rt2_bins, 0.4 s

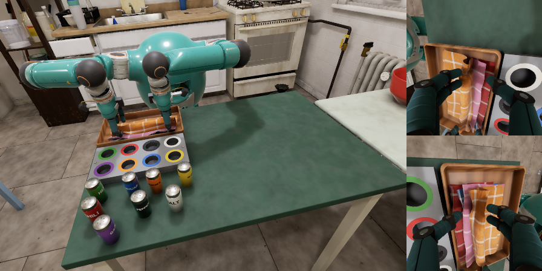R 464 -224 66, -32 0 -95, -95 0 32, 44, tips 0 -31 145, 12 30 146, -12 30 146. L 474 -55 67, -31 0 -95, 95 1 -31, 44, tips 0 31 146, 12 -30 146, -12 -30 147. Base. Camera 1128 -37 480, -78 13 -61, 21 97 -6

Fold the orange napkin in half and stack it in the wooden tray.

0 138 128 147 128 103 128 166 128 128 128 128 128 128 128 128 128 138 128 147 127 103 128 165 128 128 128 128 128 128 128 128 128 128 128 128
